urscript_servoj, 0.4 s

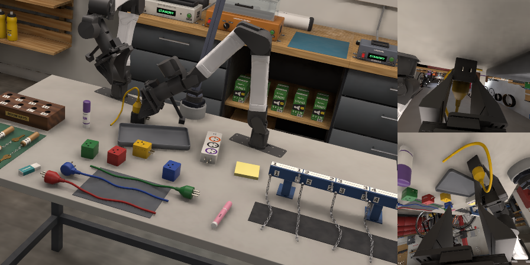R joints 12 -17 112 75 51 -68, 256 -181 164, 0 65 -76, -99 9 8, 54. L joints 73 7 135 -17 94 2, 192 -103 31, 30 -76 -58, 93 36 1, 39. Camera 1614 781 819, -81 -37 -45, -47 87 13
servoj([0.2056, -0.2944, 1.9581, 1.3047, 0.8822, -1.1826]) # right
rq_move(71) # right
servoj([1.2772, 0.1286, 2.3601, -0.2982, 1.6368, 0.0393]) # left
rq_move(121) # left

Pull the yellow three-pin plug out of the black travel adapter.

servoj([0.2378, -0.3302, 2.2851, 1.2251, 0.6806, -1.6269]) # right
servoj([1.2763, 0.1288, 2.3599, -0.2983, 1.6337, 0.0393]) # left
rq_move(155) # left
